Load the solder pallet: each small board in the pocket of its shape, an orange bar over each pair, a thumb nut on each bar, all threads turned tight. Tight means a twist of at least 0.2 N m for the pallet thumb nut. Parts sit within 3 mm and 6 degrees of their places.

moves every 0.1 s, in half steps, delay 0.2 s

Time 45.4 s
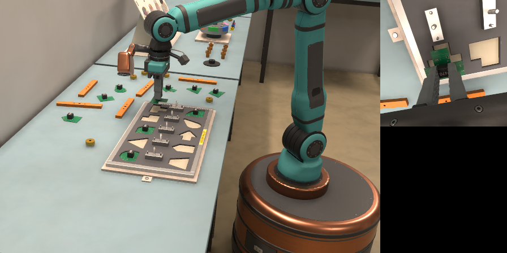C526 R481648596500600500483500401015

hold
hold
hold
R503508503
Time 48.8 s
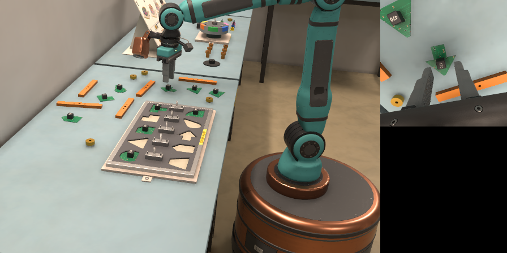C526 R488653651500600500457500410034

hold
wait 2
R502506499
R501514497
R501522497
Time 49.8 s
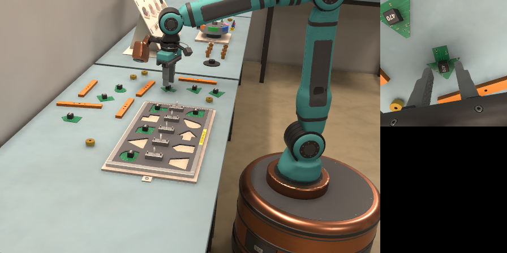C526 R488657651500600500457500410034

R503504501499502503466
hold
R502498499
R500498500500500500500
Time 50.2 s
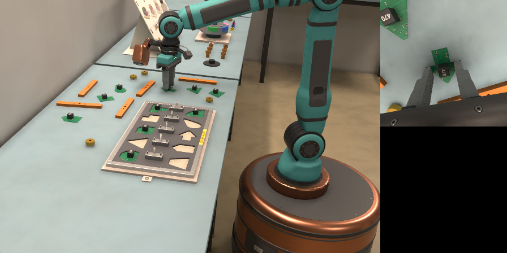C526 R489659651500600500457500410018

R500496500
R502480499
R503458497500502500500
R505426481500508500500
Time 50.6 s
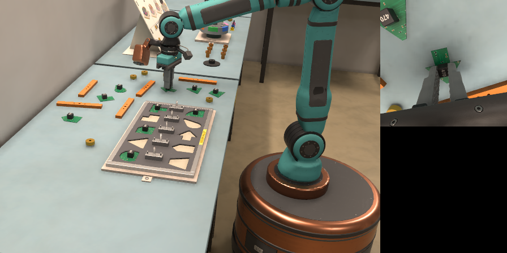C526 R488658651500600500456500410015

R509406458500516500500
R514416421500528500500
R521440390500538500500
R522470368500546500500
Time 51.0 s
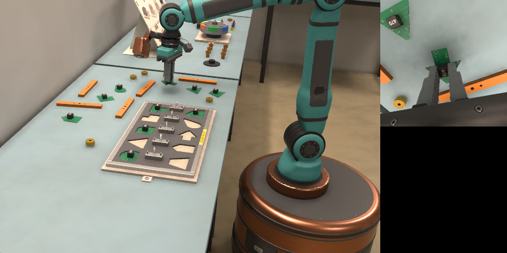C526 R489647647500600500451500413015

R525486358500550500500
R526496356498554501500
R526498356497554499500
R526500356497554499500
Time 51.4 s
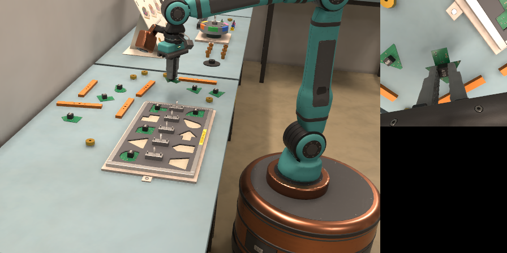C526 R493642622500600501428500431015

R526500356497554499500
R526500356500554500500
R526498356498554501500
R523498355498554501500
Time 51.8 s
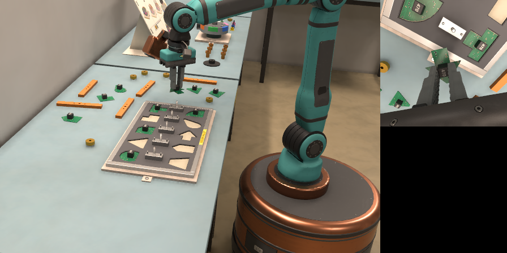C526 R498642599500600501410500456015

R523500355497554499500
R523500355497554499500
R525502358499554498500
R523510366498550501500
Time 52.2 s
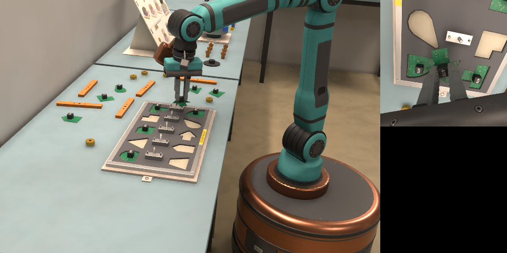C526 R501642578500600500402500482015

R521520381498544501500
R515530414498532501500
R510534449499522498500
R506524476
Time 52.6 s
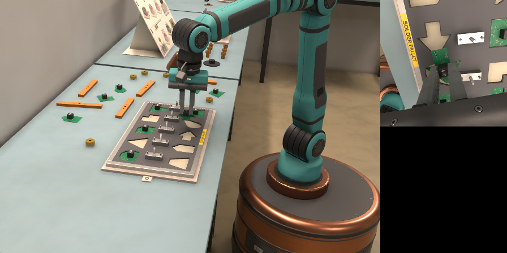C526 R505644556499600501401499510015

R503512492
hold
hold
hold
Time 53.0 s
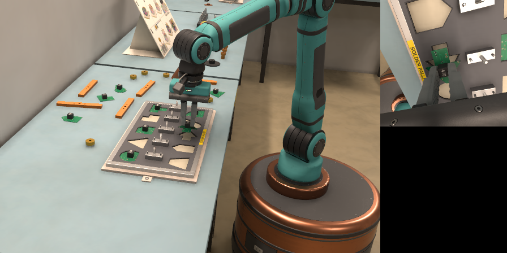C526 R506648551500600500401500517015

R501506504
R503516503
R503524503
R503526503
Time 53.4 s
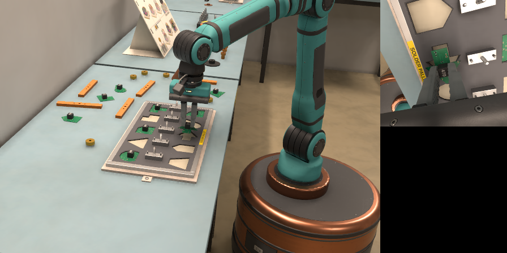C526 R506650551500600500401500517015

R501522504
R501518502
R501512502
R503508501
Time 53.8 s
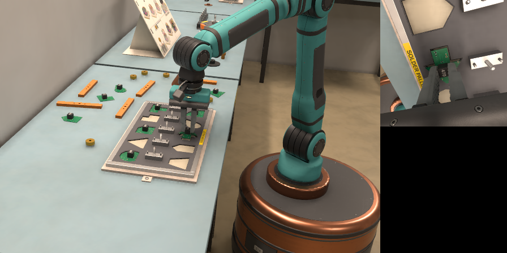C526 R506654551501600500401500517015

hold
R503500501498500501519
hold
hold
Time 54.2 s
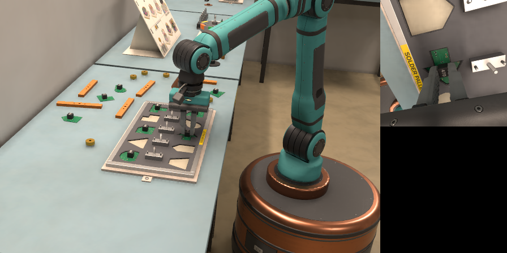C526 R506656551500600500401500517034

hold
R501494504
R502482506
R503466514
R506456543
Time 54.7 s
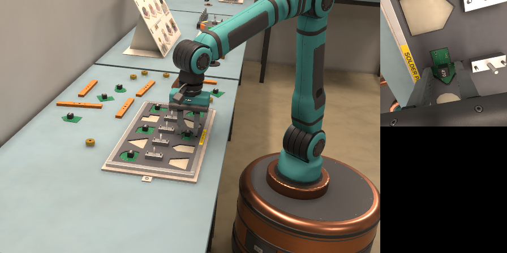C526 R506654552500600500401500517034

R508456579501502502500
R510468610
R513480628500504500500
R513494635500504500500
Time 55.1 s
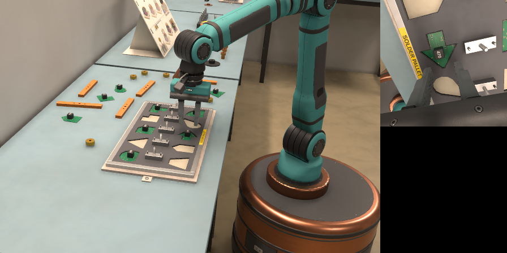C526 R507648564500600500402500518034

R514498637500506500500
R515500638
R515500638502504499500
R515500638502504499500
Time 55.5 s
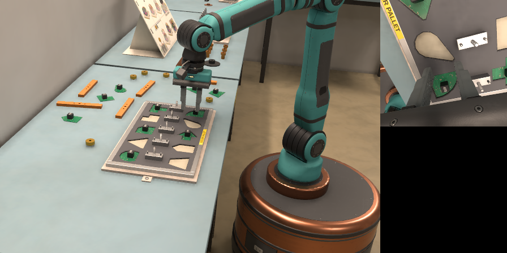C526 R508648587500600499402500521034

R514500637503506501500
R513500639
R513500639503504501500
R513500639502504499500
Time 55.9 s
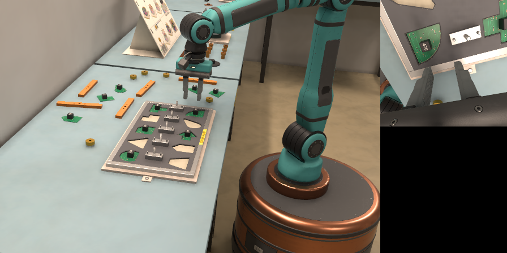C526 R510649609500600499403500523034

R513500639502506499500
R515502638
R514502637501506502500
R513506628
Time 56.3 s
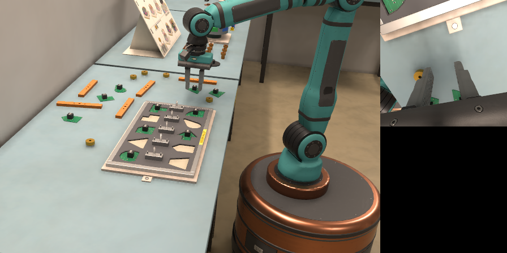C526 R512649629500600499403501525034

R511510614
R506516586502502499500
R505520556
R503516529
